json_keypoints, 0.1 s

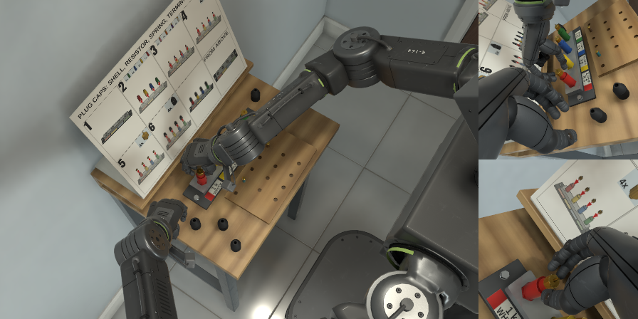R 530 91 82, 0 0 -100, 94 33 0, 20, tips 12 23 104, 20 56 105, 5 55 105, -8 33 52, -18 33 47. L 481 231 143, 0 0 -100, -38 93 0, 21, tips 13 -23 105, 20 -57 106, 5 -56 106, -8 -34 55, -18 -32 50. Base. Camera 187 399 1189, 24 -32 -92, -83 -56 -2
{"right": {"points": [530.4, 90.8, 202.5, 511.5, 84.2, 82.5, 549.2, 97.3, 82.5], "thumb": [11.6, 23.3, 104.3], "index": [20.3, 56.4, 105.2], "middle": [5.4, 55.3, 104.7], "ring": [-8.3, 33.4, 52.3], "little": [-18.4, 33.3, 47.1]}, "left": {"points": [480.7, 231.6, 263.1, 473.0, 250.1, 143.0, 488.6, 212.1, 143.2], "thumb": [13.1, -22.8, 104.9], "index": [20.1, -56.5, 105.9], "middle": [5.4, -56.4, 105.6], "ring": [-8.1, -33.5, 55.4], "little": [-17.7, -32.4, 50.0]}, "base": [0.0, 0.0, 0.000]}

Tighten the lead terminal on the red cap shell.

{"right": {"points": [530.5, 91.0, 202.5, 512.8, 80.4, 82.6, 548.0, 101.4, 82.5], "thumb": [11.4, 23.3, 104.2], "index": [20.2, 56.4, 105.1], "middle": [5.4, 55.1, 104.7], "ring": [-8.3, 33.5, 54.1], "little": [-18.3, 33.6, 48.2]}, "left": {"points": [480.8, 231.4, 263.1, 473.0, 250.1, 143.0, 488.7, 211.8, 143.2], "thumb": [13.5, -22.6, 104.8], "ring": [-8.2, -33.5, 55.3], "little": [-17.4, -32.3, 50.1]}}
